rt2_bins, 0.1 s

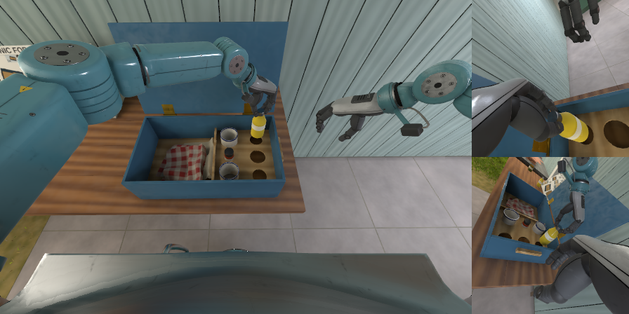R 448 -271 235, 0 1 -100, 57 82 1, 46, tips 15 16 125, 21 77 125, 4 77 126. L 558 -82 212, -1 0 -100, -51 86 0, 17, tips 16 -29 124, 21 -62 125, 4 -60 125. Base. Head 0 57. Camera 114 0 628, 54 0 -84, 0 -100 0

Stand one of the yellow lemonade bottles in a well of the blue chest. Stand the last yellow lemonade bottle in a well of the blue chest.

0 128 128 128 128 128 128 133 128 128 128 128 128 128 128 128 128 128 128 127 128 128 128 251 128 128 128 128 128 128 128 128 128 128 128 128 128 128
